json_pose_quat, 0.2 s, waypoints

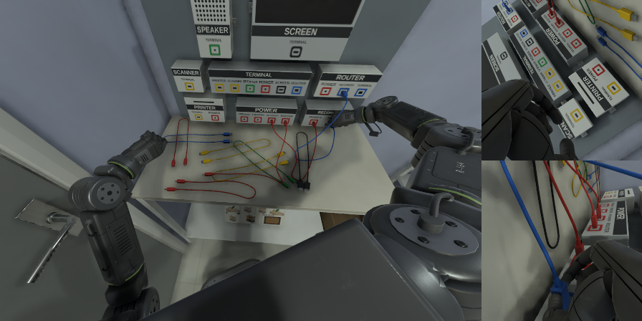R 506 -628 911, 54 -26 -80, 38 92 -4, 5, tips 17 27 91, 15 50 92, 6 38 53, -8 36 47, -18 35 43. L 542 97 1055, 98 6 -17, -6 100 0, 10, tips 14 -23 90, 14 -56 91, 6 -36 62, -8 -33 55, -18 -33 50. Base. Head -22 52. Camera 122 -30 1394, 57 -23 -79, -37 -93 0
{"right": {"position": [0.506, -0.628, 0.911], "rotation": [0.305, 0.180, 0.932, -0.079], "gripper": 0.005, "thumb": [0.017, 0.027, 0.091], "index": [0.015, 0.050, 0.092], "middle": [0.006, 0.038, 0.053], "ring": [-0.008, 0.036, 0.047], "little": [-0.018, 0.035, 0.043]}, "left": {"position": [0.542, 0.097, 1.055], "rotation": [0.643, -0.021, 0.765, 0.020], "gripper": 0.010, "thumb": [0.014, -0.023, 0.090], "index": [0.014, -0.056, 0.091], "middle": [0.006, -0.036, 0.062], "ring": [-0.008, -0.033, 0.055], "little": [-0.018, -0.033, 0.050]}, "base": [0.000, 0.000, 0.000], "head": [-0.377, 0.908]}

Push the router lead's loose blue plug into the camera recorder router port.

{"right": {"position": [0.506, -0.628, 0.910], "rotation": [0.303, 0.182, 0.932, -0.076], "gripper": 0.012, "thumb": [0.016, 0.021, 0.091], "index": [0.014, 0.058, 0.092], "middle": [0.006, 0.037, 0.054], "ring": [-0.008, 0.035, 0.048], "little": [-0.018, 0.034, 0.044]}, "left": {"position": [0.542, 0.096, 1.055], "rotation": [0.639, -0.024, 0.768, 0.021], "little": [-0.017, -0.033, 0.049]}}
